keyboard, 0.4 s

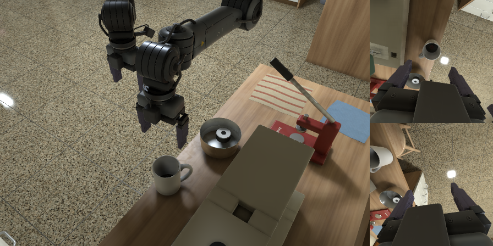R -164 545 687, 0 100 0, -82 0 57, 94. L -55 537 479, 0 100 -1, -87 0 50, 94. Base. Camera 769, 0 72 69, 100 1 0

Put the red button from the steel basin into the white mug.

esc
